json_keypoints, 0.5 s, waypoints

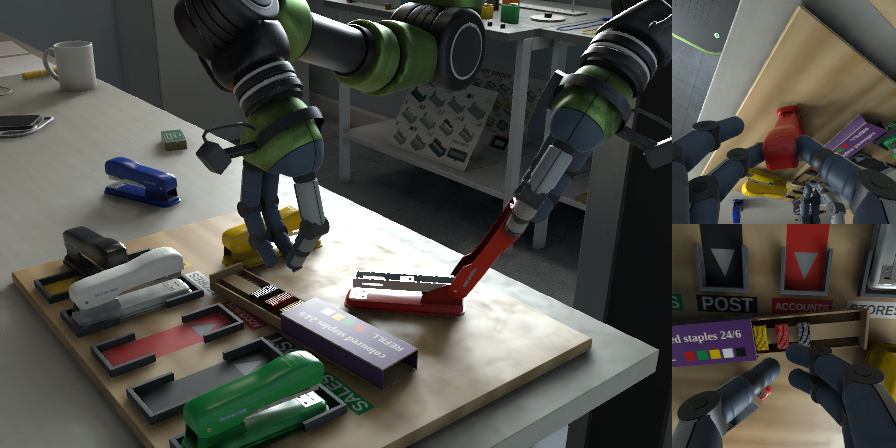R 502 -63 828, -1 0 -100, 14 -99 0, 5, tips 0 -12 146, 12 10 147, -12 10 147. L 329 82 870, 24 -33 -91, 88 47 6, 29, tips 0 17 145, 12 -41 147, -12 -19 149. Camera 873 525 1160, -54 -74 -40, -80 59 -1
{"right": {"points": [502.8, -63.7, 947.7, 500.3, -50.8, 827.8, 503.7, -75.7, 827.6], "thumb": [0.0, -11.9, 146.0], "index": [11.5, 10.2, 147.1], "middle": [-11.5, 10.4, 146.7]}, "left": {"points": [300.5, 121.7, 979.6, 350.7, 93.7, 871.4, 307.2, 70.4, 868.5], "thumb": [0.0, 16.8, 144.7], "index": [11.5, -40.6, 146.6], "middle": [-11.5, -18.8, 149.0]}}

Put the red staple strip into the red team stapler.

{"right": {"points": [514.1, -62.4, 919.8, 512.3, -50.2, 799.7, 515.7, -74.9, 799.8], "thumb": [0.0, -12.0, 146.0], "index": [11.5, 10.1, 147.1], "middle": [-11.5, 10.3, 146.7]}, "left": {"points": [301.1, 121.0, 977.8, 344.5, 89.8, 869.0, 314.2, 73.6, 867.0], "thumb": [0.0, 8.9, 142.1], "index": [11.5, -41.0, 146.6], "middle": [-11.5, -6.0, 145.1]}}
